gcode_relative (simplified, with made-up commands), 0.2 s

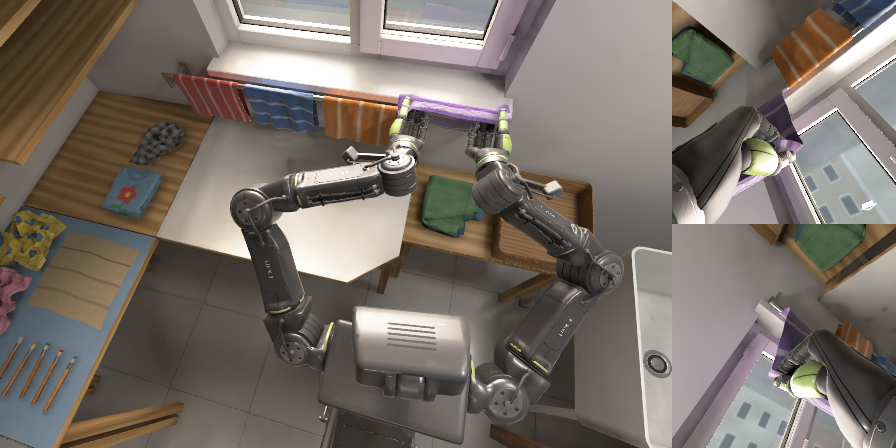R 576 -113 1295, 97 0 26, 26 1 -97, 0, tips 15 41 125, 20 53 126, 4 47 126, -12 47 121, -28 49 109. L 574 89 1293, 97 -1 25, -25 0 97, 0, tips 17 -42 125, 16 -54 126, 5 -46 125, -13 -47 122, -27 -49 109. Base. Camera 24 72 1887, 36 16 -92, 25 -97 -7

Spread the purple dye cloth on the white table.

T1 G91 G1 X-2.5 Y1.0 Z13.7 A0.0 B0.0 C0.0 S0.5
T2 G91 G1 X-0.9 Y0.7 Z13.9
